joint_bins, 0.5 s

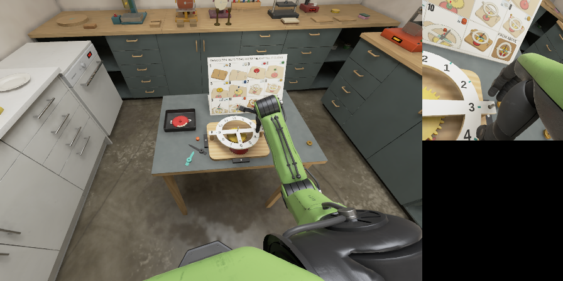R joints 22 25 100 -93 38, 556 -372 120, 0 -3 -100, 75 -66 2, 47, tips 15 15 125, 21 77 125, 4 78 125, -12 78 122. Torso joints 771. Base. Camera 122 -21 669, 59 -17 -79, -27 -96 0

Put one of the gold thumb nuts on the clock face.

122 152 107 125 183 118 128 130 128 128 127 128 128 127 128 128 128 128 128 128 128 128
